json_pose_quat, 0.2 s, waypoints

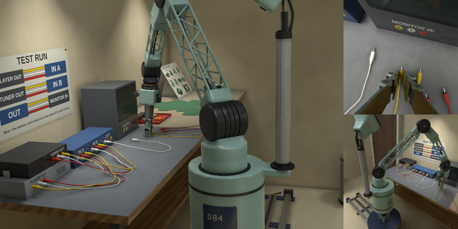R -532 -525 825, 1 -10 -99, -100 -7 0, 14. Base. Camera 1545 311 1434, -92 -31 -23, -31 95 -5
{"arm": {"position": [-0.532, -0.525, 0.825], "rotation": [0.034, 0.731, -0.681, 0.036], "gripper": 0.014}, "base": [0.000, 0.000, 0.000]}

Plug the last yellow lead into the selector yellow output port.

{"arm": {"position": [-0.532, -0.525, 0.826], "rotation": [0.035, 0.730, -0.681, 0.036], "gripper": 0.000}, "base": [-0.001, 0.000, 0.000]}
